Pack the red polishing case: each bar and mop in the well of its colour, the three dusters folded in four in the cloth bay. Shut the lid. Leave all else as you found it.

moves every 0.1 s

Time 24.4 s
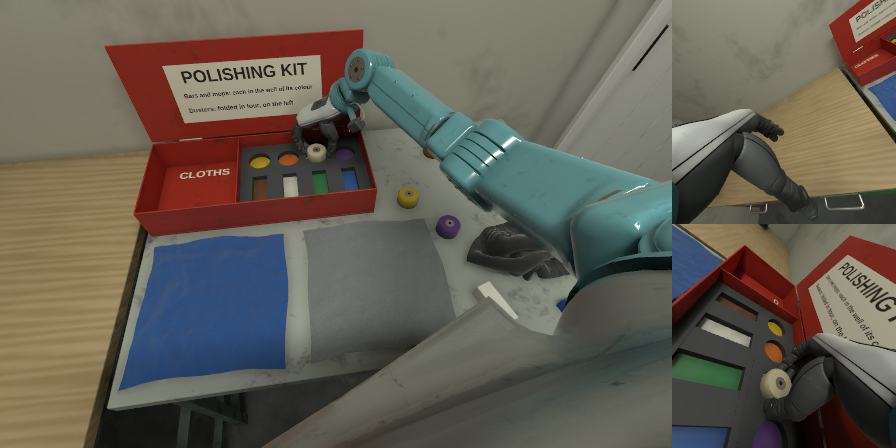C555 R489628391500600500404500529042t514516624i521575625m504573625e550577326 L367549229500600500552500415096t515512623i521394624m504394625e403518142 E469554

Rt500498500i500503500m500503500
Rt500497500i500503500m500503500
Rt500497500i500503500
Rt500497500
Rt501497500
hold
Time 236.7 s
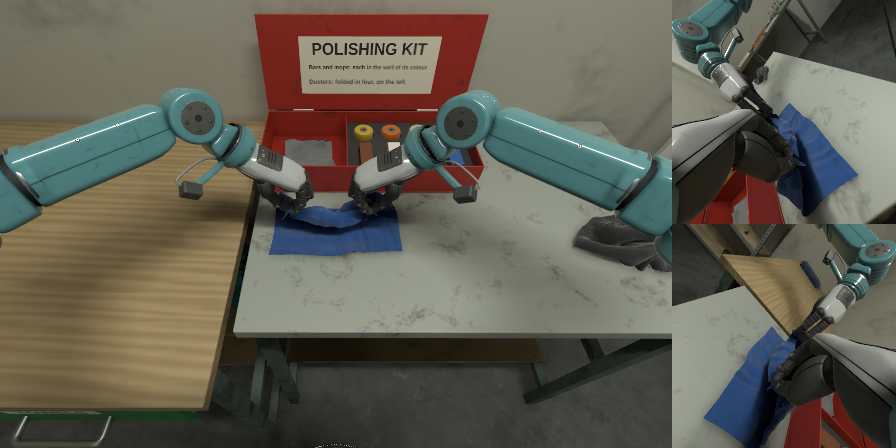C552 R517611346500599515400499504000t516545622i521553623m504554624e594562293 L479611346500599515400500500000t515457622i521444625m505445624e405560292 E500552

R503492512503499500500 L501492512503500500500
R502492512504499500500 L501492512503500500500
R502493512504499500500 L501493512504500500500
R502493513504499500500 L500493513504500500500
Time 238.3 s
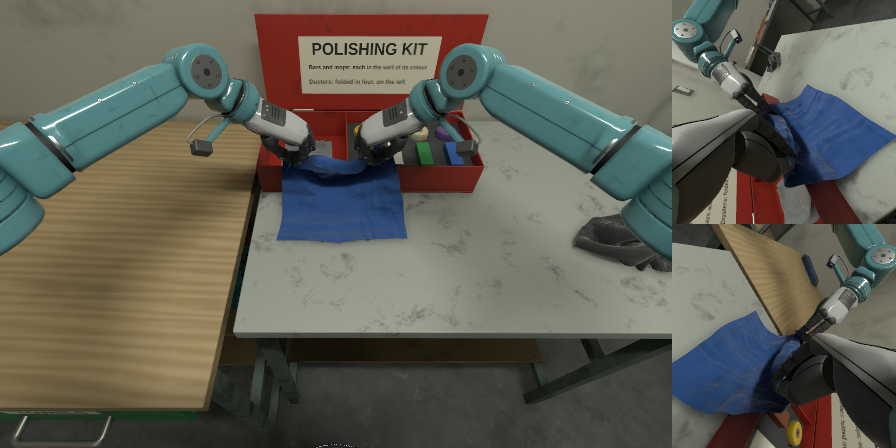C552 R520603368500594533400500500000t516545622i521553623m504554624e585558298 L480603368500594533400500499000t514457622i521444625m505445624e415557297 E500552

R500499503
L500500501
hold
R500500500
hold
L500500499
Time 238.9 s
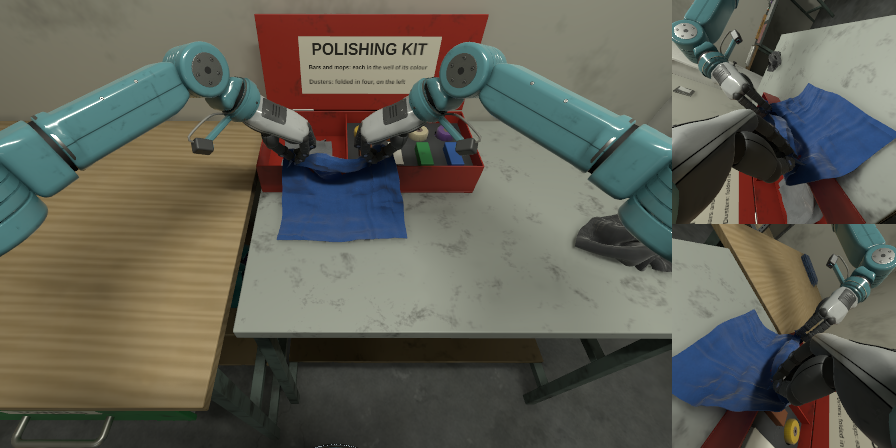C552 R520603369500594534400500500000t516545622i521553623m504554624e585558298 L480603369500594534400500499000t514457622i521444625m505445624e416557297 E500552

R500501498499499500500 L500501498499500500500e499497501
R501503496497499500500 L500503496498500500500
R502505493496500500500 L501505493496500500500
R502506491495500500500e503498499 L502507491495500500500
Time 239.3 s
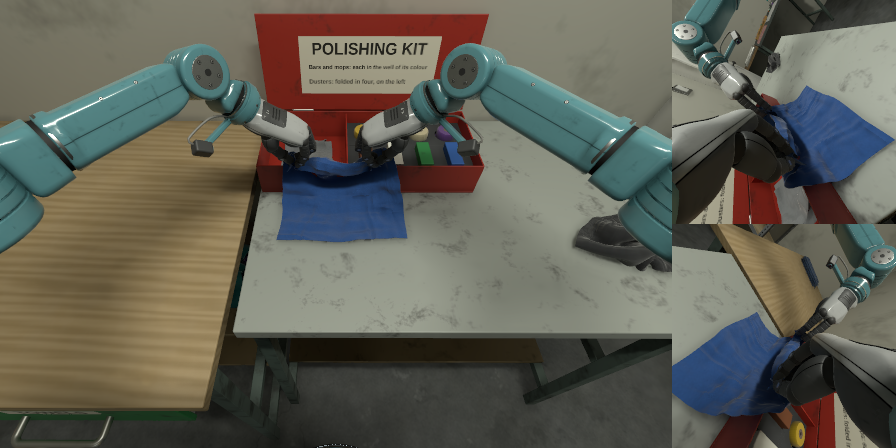C552 R521604367500595531400500499000t516545622i521553623m504554624e585558298 L480604367500595530400500499000t514457622i521444625m505445624e415556297 E500552

R502507490494500500500 L502507490494500500500
R502507491494500500500 L502507490494500500500
R502508490494500500500 L501507490494500500500
R502507490494500500500 L501507490494500500500
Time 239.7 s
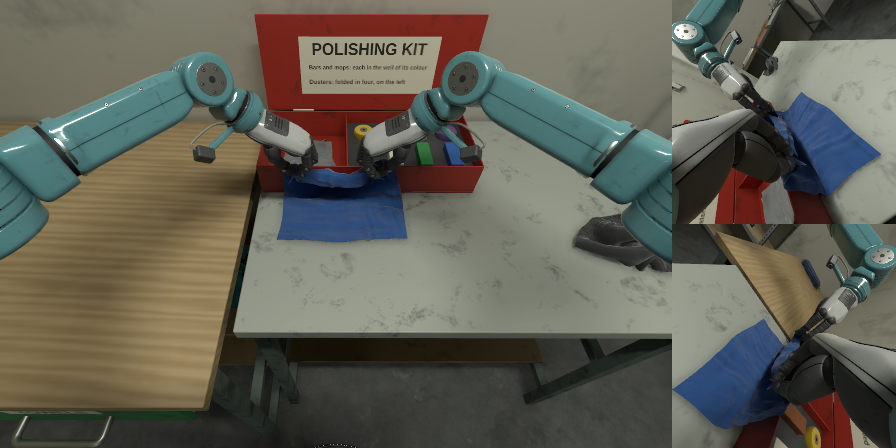C552 R521607363500597522400500499000t516545622i521553623m504554624e586558297 L481607362500597522400500499000t514457622i521444625m505445624e416558297 E500552

R502507490494500500500 L501507490494500500500
R502508491494500500500 L502508491494500500500
R502508492494500500500 L501509492494500500500
R501508491495500500500 L501509491495500500500
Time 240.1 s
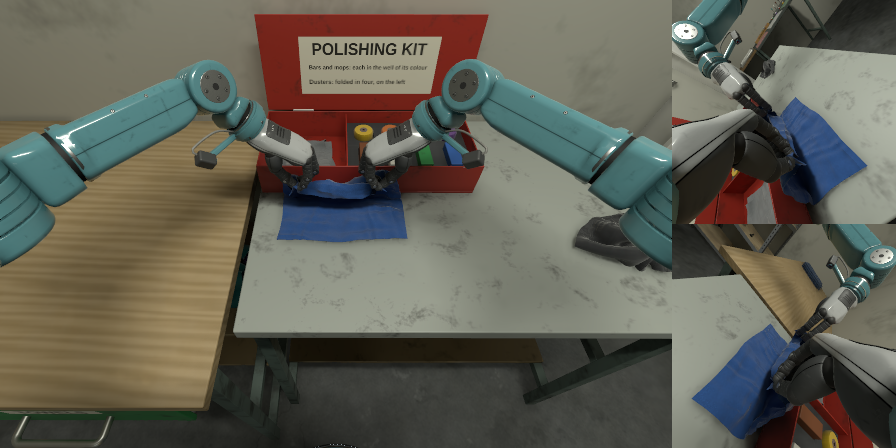C552 R522610359500599514400500499000t516545622i521553623m504554624e586560297 L481611359500599514400500499000t515457622i521444625m505445624e416559297 E500552

R501509491496500500500 L501509491496500500500
R502510491496500500500 L501509491496500500500
R502510492496500500500 L501509492496500500500
R501510492497500500500 L501510492497500500500
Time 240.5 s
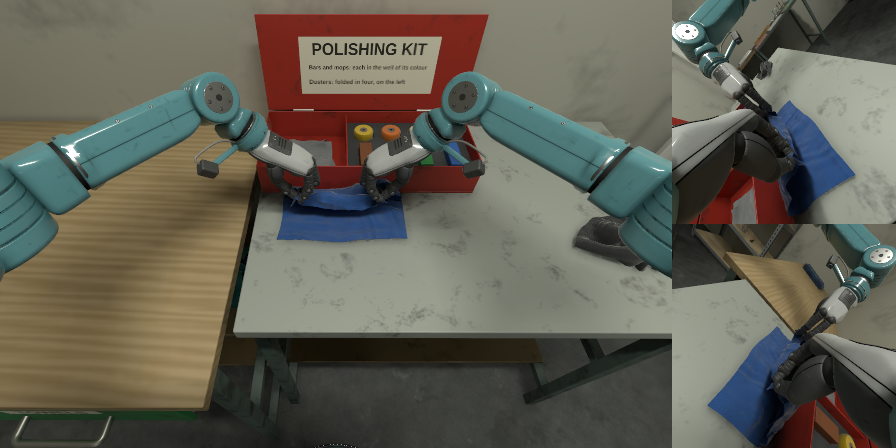C552 R523614355500600509400500499000t516545622i521553623m504554624e587562296 L482614355500600509400500499000t515457622i521444625m505445624e416561296 E500552

R501510492497500500500 L501510492497500500500
R501510493496500500500 L501510493496500500500
R501510493496500500500 L501510493496500500500
R501510493497500500500 L501510493497500500500
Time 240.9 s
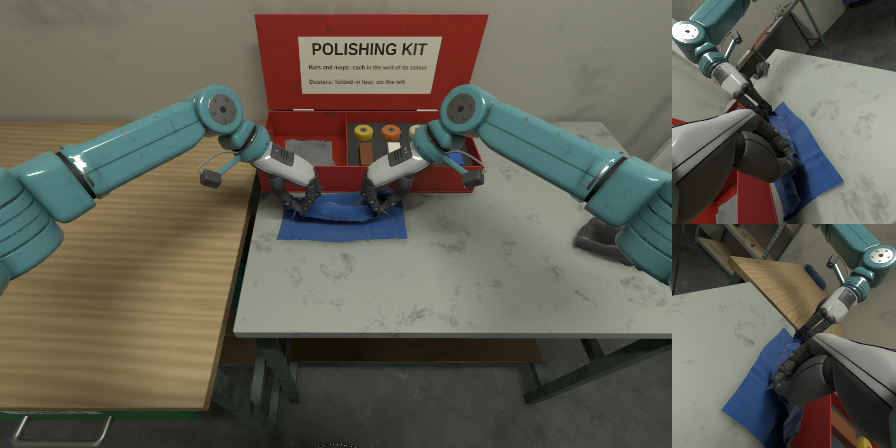C552 R523619352500600504400500499000t516545622i521553623m504554624e587564295 L482619351500600504400500499000t515457622i521444625m505445624e417563296 E500552

R501509493497500500500 L501510493497500500500
R501508494497500500500 L501508494497500500500
R500506496 L501506496
R500503498499500500500 L500503498499500500500
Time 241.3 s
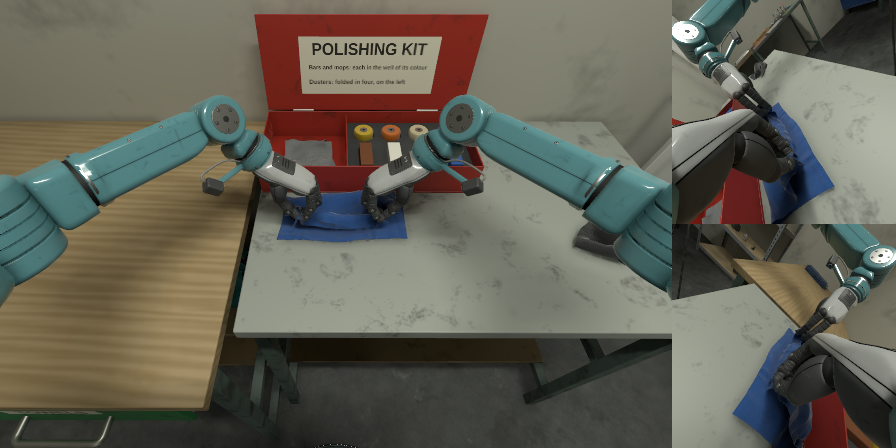C552 R524622349500600500400500499000t516545622i521553623m504554624e587566294 L483622349500600500400500499000t515457622i521444625m505445624e417565295 E500552

R500501499 L500501499
hold
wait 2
R500501499 L500501499
R500502498 L500503499
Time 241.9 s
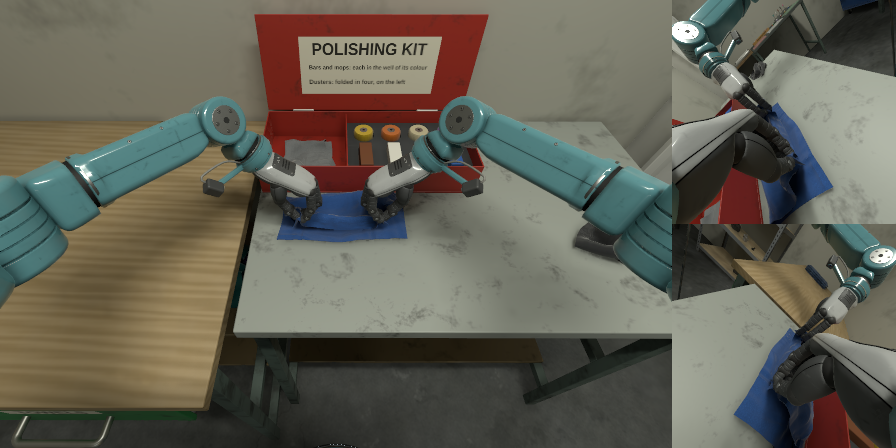C552 R524622349500600500400500499000t516545622i521553623m504554624e587566294 L483622349500600500400500499000t515457622i521444625m505445624e417565295 E500552

R501504497 L500505498
R502506496 L500506497
R502507495 L500507496
R502507494 L500507496
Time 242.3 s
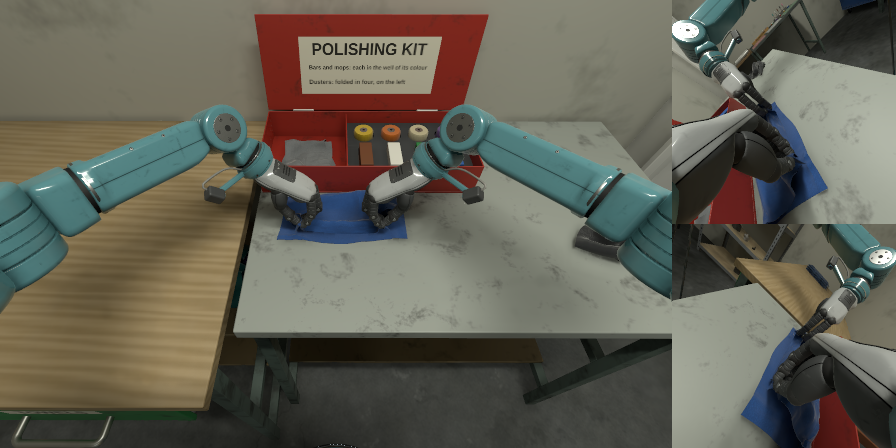C552 R524624347500600500400500499000t516545622i521553623m504554624e588567293 L483625348500600500400500499000t515457622i521444625m505445624e417566295 E500552

R502507495 L500507497e498500500
R502508496 L500508498
R501508496 L500507499
R501508497 L499507499
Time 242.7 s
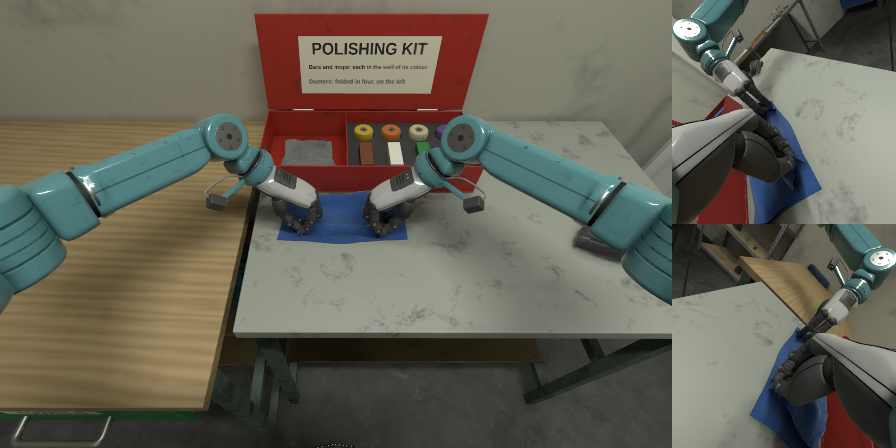C552 R525627345500600500400500499000t516545622i521553623m504554624e590569292 L483627347500600500400500499000t515457622i521444625m505445624e416567294 E500552

R501506498 L499506499
R501504500 L500504499
hold
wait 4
R501500500
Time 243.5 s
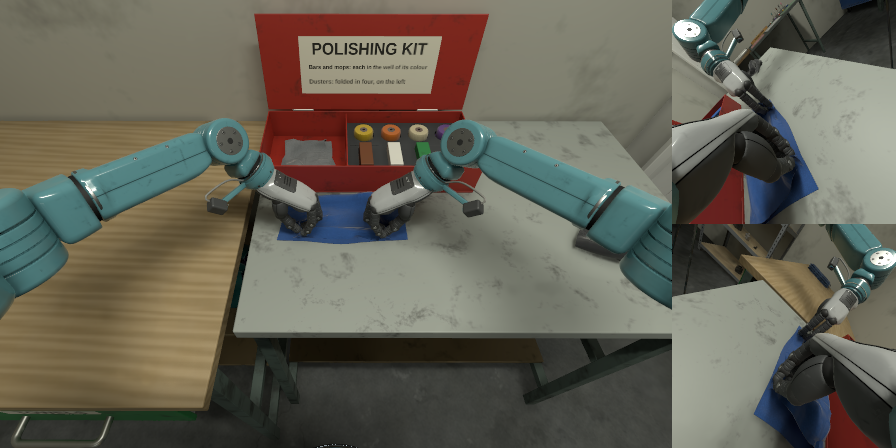C552 R525629345500600500400500499000t516545622i521553623m504554624e590570292 L483629346500600500400500499000t515457622i521444625m505445624e416568294 E500552

Rt501508497i499494498m501497499 L499500501t502491497i500509497
R502500500t500502500i500498500m501500500 L498500501t501497499i500505498m500501500
R502500500t500492502i500505501m500505501 L497500500t501507502i500498500m499496501
R503500500t500489502i500507501m500506501 Lt500510502i500495500m499495501
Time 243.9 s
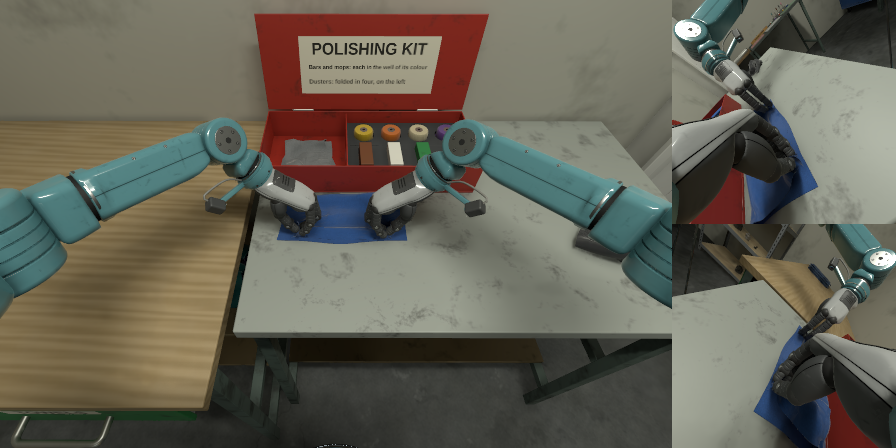C552 R526629345500600500400500499000t515541623i521556624m504557625e590570291 L482629346500600500400500499001t515459623i521444624m504443624e416568294 E500552

R503500500t500486502i500508501m500507501 L497500500t501514502i500492501m500492501
R503500500t500491501i500506501m500505500e502496501 L497500500t500509501m500495501
R502500500t500494501i500504501m500504500 L497500500t500506501i500495501m500496501
R502500500t500496500i500504500m500504500 L498500500t500503500i500497500m500497500
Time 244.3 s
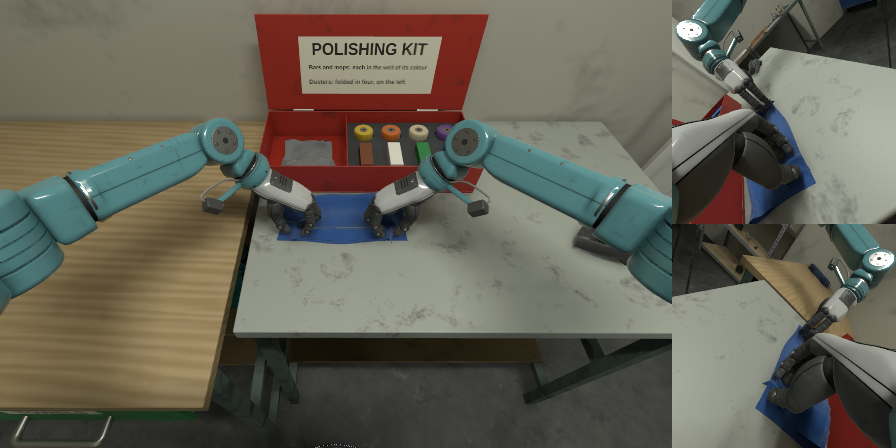C552 R527629345500600500400500499018t515530624i521563626m504563625e591569292 L481629346500600500400500499019t515471625i521436626m504436626e415568293 E500552

R502500500t500496500i500504500m500504500 L498500500t500504500i500496500m500495500
R502500500t500496500i500505500m500505500 L498500500t500504500i500496500
R502500500t500497500 L498500500m500496500
R502500500t500495500i500505500m500505500 L498499500t500504500i500496500m500496500
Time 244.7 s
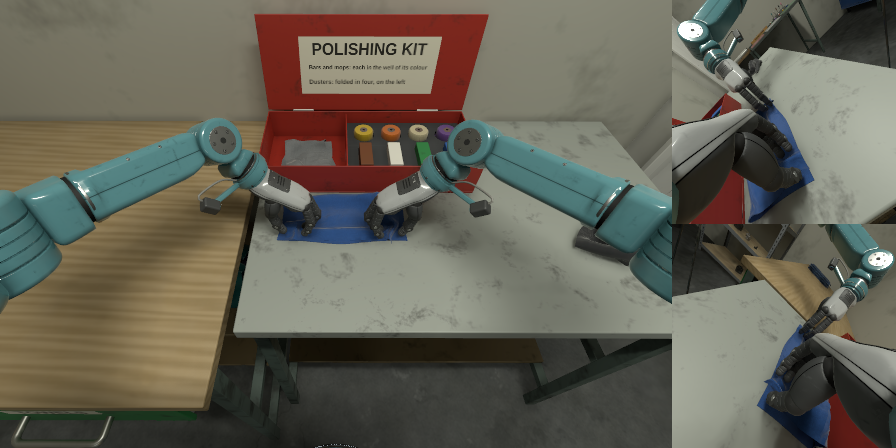C552 R528629345500600500400500499027t515526624i521568626m504569625e592569291 L480629346500600500400500499028t515474625i521432626m504431625e415568293 E500552

R502499500 L498499500t500504500i500496500m500496500
R502499500t500494500i500505500m500505500 L498499500t500505500i500495500m500495500
R502495500t500496500m500503500 L498495500m500497500
R502488499t500497500m500503500 L498488499t500503500m500498500
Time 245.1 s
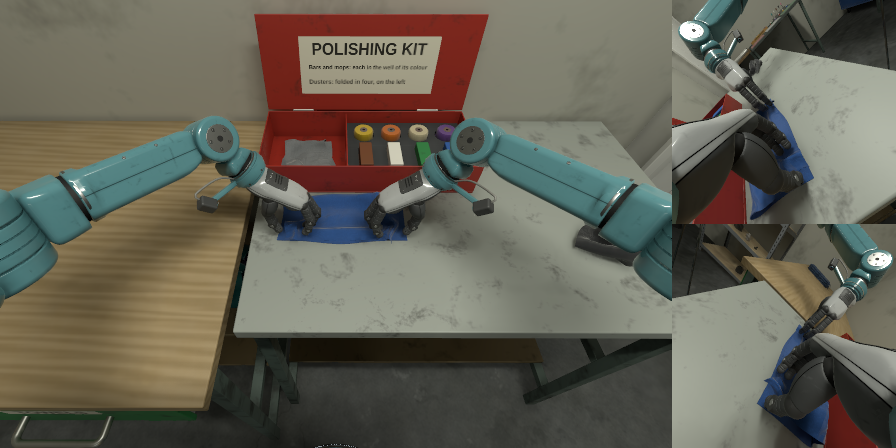C552 R529628345500600500400500499037t515521624i521573626m504573625e592568291 L479628346500600500400500499037t515479624i521427626m504427625e414567293 E500552

R503482499m500501500 L498482499i500499500m500499500
R502479499 L498479499
R501478500 L500477500
R501478499 L500478500
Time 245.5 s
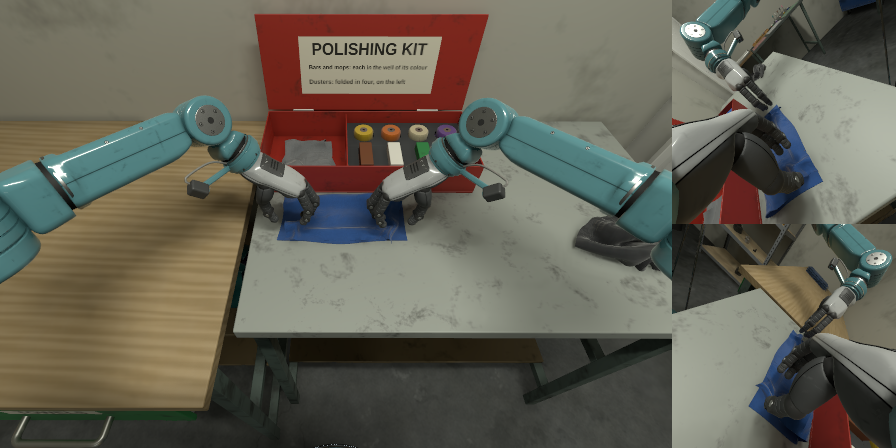C552 R529619345500600500400500499039t515520624i521574626m504574625e595565291 L479618346500600500400500499039t515480624i521426626m504426625e411564293 E500552

R501481499 L499482499
R501486500 L499487499
R500493500 L500493500
L500497500
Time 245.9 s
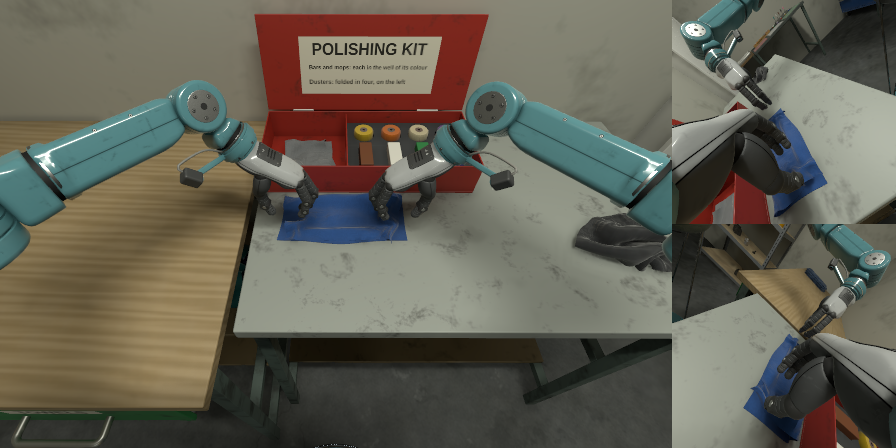C552 R530614345500600500400500499039t515520624i521574626m504574625e596563291 L478614346500600500400500499039t515480624i521426626m504426625e410562294 E500552

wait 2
R500500500
hold
R502499500500502500500 L501500501
R505497500500505500500 L502500501
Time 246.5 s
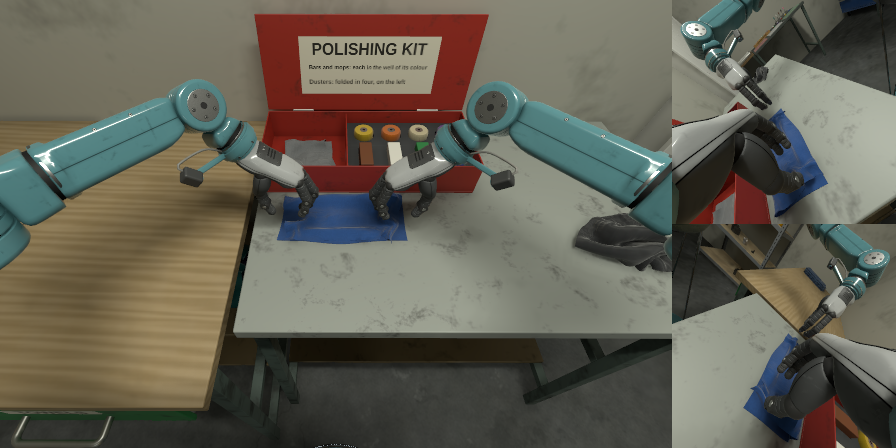C552 R530613345500600500400500501039t515520624i521574626m504574625e597563291 L479614346500600500400500499039t515480624i521426626m504426625e410562294 E500552

R510494500500509500500 L504500502
R514492500500512500500 L505500502
R516491500500515500500 L506500502
R516491500500516500500e520491489 L506501503t500501500i500499500m500499500
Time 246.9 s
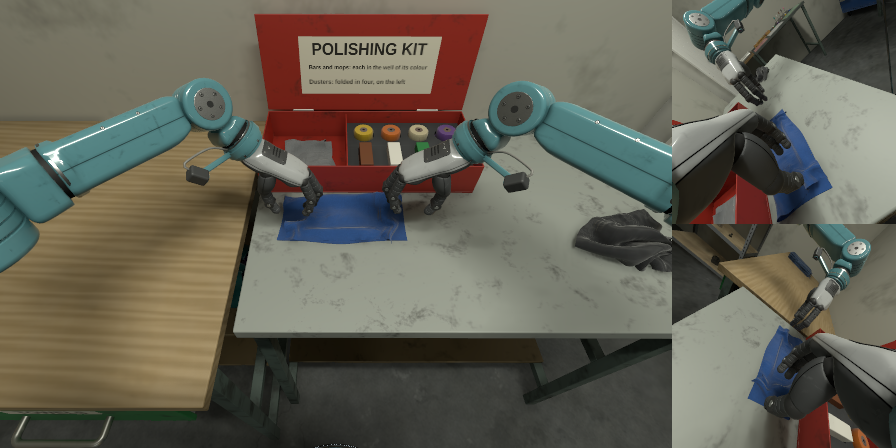C552 R536610345500600500402500519039t515520624i521574626m504574625e603561288 L481614347500600500400500499039t515480624i521426626m504426625e412562294 E500552

R516491500500516500500 L509501504
R517491500500515500500 L513502506t500502500i500498500m500498500
R516492500499515500500 L516502507
R514493500499516500500t500501500i500499500m500499500 L517502507t500502500i500498500m500498500
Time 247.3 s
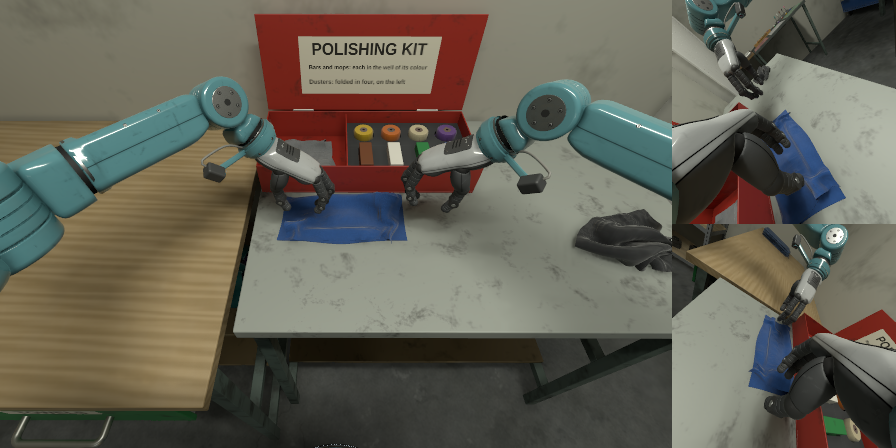C552 R542607345500600500409500541039t515520624i521574626m504574625e610558283 L486615349500600500400500499043t515482624i521424626m504424625e417562296 E500552

R512495500500516500500 L517502507500500499500e518497507
R510496500500516500500t500502500m500498500 L517502508t501502500i500498500m500498500
R509496500500516500500t501504500i500497500 L517503508
R509497500500515500500t500502500i500498500m500498500 L518504507t500502500i500498500
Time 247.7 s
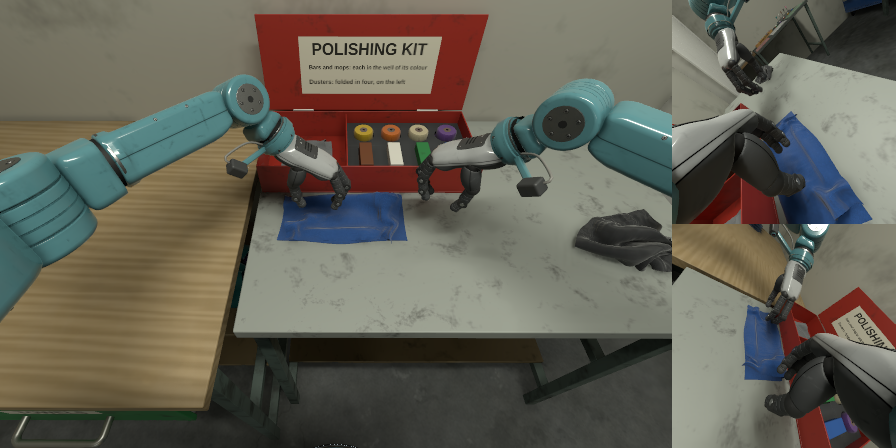C552 R547605345500600500421500561035t515522624i521572626m504572625e615556279 L493616352501600500400501499046t515484624i521422626m504422626e425561299 E500552

R509497500500515500500t500504500i500496500 L517505507t500502500m500499500
R509497500500516500500t500499500i500499500m501500500 L515506506
R509497500500516500500t500499500m500499500 L512508505
R510497500500516500500t500499500m499500500 L510509504
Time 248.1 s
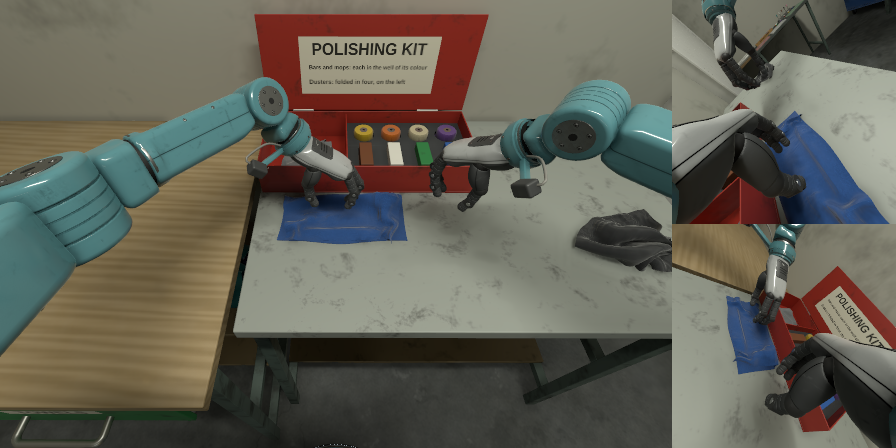C552 R550604345500600500436500577033t515523624i521570626m504571625e618555276 L499619355501600500400501499049t515485624i521421626m504421626e434562300 E500552

R510497500500516500500t500501500m500498500 L508510503
R509497500500516500500t500502500i500499500m500498500 L506511503
R509497500500516500500t500504499i500496499 L505512502
R509497500500515499500t500502500i500498500m500498500e503496498 L505512502
